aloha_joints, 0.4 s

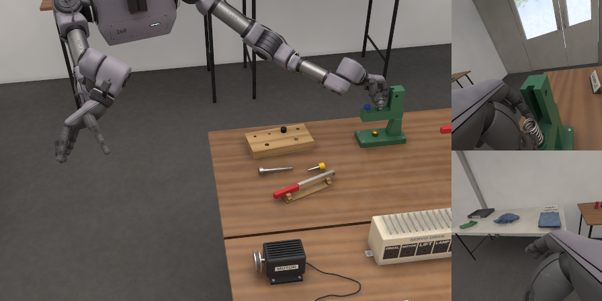R joints 60 0 81 136 103 -82, 722 -307 497, 69 -13 -71, -27 -96 -9, 96, tips 15 -12 123, 26 105 124, 5 106 125, -16 106 122, -40 102 103. L joints 32 41 38 -14 -64 104, 443 809 190, 21 25 -95, 41 -90 -15, 10, tips 15 -28 124, 22 -63 126, 5 -45 63, -12 -43 56, -28 -40 51. Torso joints 570. Base. Camera 1849 -327 1330, -74 26 -62, 36 93 -4
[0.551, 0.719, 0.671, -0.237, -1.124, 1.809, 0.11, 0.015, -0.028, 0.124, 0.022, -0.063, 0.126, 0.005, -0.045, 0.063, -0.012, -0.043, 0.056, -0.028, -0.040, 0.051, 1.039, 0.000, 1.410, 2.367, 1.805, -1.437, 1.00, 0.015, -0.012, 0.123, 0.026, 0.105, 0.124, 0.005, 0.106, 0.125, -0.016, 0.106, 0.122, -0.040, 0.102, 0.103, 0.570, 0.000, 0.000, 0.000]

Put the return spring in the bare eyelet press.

[0.558, 0.713, 0.646, -0.248, -1.106, 1.816, 0.00, 0.018, -0.041, 0.121, 0.021, -0.051, 0.122, 0.005, -0.045, 0.063, -0.012, -0.043, 0.056, -0.028, -0.040, 0.051, 1.039, -0.001, 1.410, 2.367, 1.805, -1.437, 1.00, 0.015, -0.012, 0.123, 0.026, 0.105, 0.124, 0.005, 0.106, 0.125, -0.016, 0.106, 0.122, -0.040, 0.102, 0.103, 0.570, 0.000, 0.000, 0.000]
